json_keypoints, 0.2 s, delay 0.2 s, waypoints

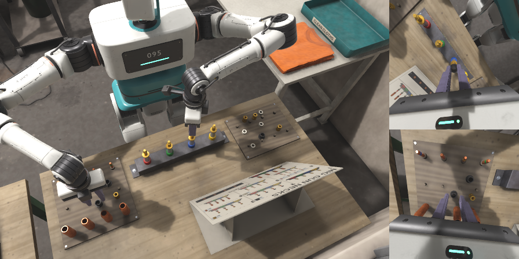R 452 -328 53, 0 0 -100, 0 100 0, 34. L 362 58 149, 0 0 -100, -90 43 0, 19. Base. Camera 831 -149 991, -47 22 -85, 37 93 3
{"right": {"points": [452.2, -328.1, 172.9, 452.3, -355.4, 53.0, 452.4, -301.0, 52.9]}, "left": {"points": [362.8, 58.4, 268.5, 344.8, 66.8, 148.6, 379.9, 50.2, 148.5]}, "base": [0.0, 0.0, 0.000]}

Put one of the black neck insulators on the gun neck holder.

{"right": {"points": [452.3, -328.3, 173.0, 452.2, -355.3, 53.0, 452.3, -300.9, 53.0]}, "left": {"points": [362.4, 58.8, 246.9, 353.3, 62.8, 126.9, 371.5, 54.5, 126.9]}}
